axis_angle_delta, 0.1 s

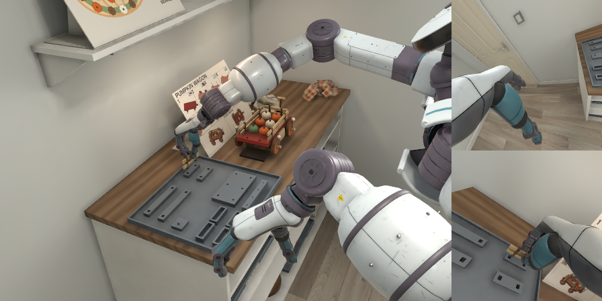R 906 34 92, 1 0 -100, 100 2 1, 1, tips 21 47 153, 33 69 154, 9 68 154. L 379 538 269, 1 0 -100, -83 -56 -1, 119, tips 21 14 152, 30 -130 154, 6 -130 154. Base. Camera 119 1052 897, 44 -72 -53, -87 -49 -6

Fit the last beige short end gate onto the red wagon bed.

right position: -1.1 -1.3 1.7; rotation: 0.00 0.00 1.00 3.6; gripper: 0.0; thumb: 0.2 1.6 -0.6; index: -0.2 -0.8 -0.3; middle: -0.1 -0.8 -0.4
left position: 0.0 0.0 0.0
base: 0.0 0.0 0.0
